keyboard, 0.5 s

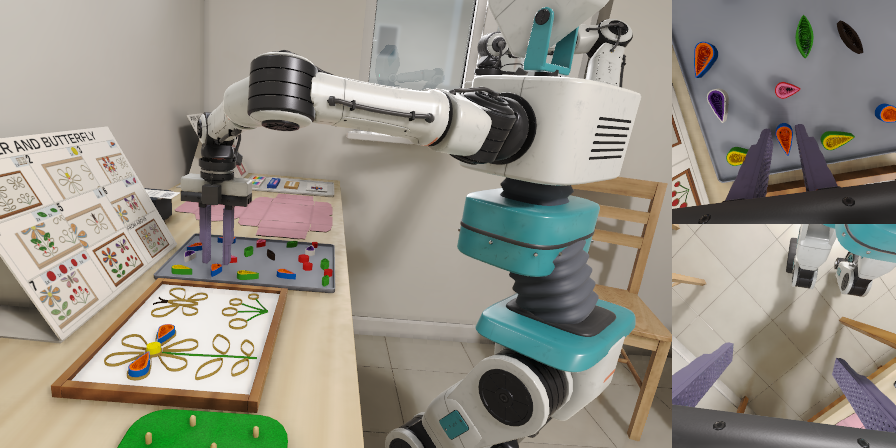R 386 96 1170, 0 100 0, -76 0 -66, 128. L -217 335 825, 0 100 0, 100 0 -4, 30. Base. Camera 370, 3 28 96, 100 -9 0

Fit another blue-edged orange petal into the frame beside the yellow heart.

L> f10 s1 q1 x10
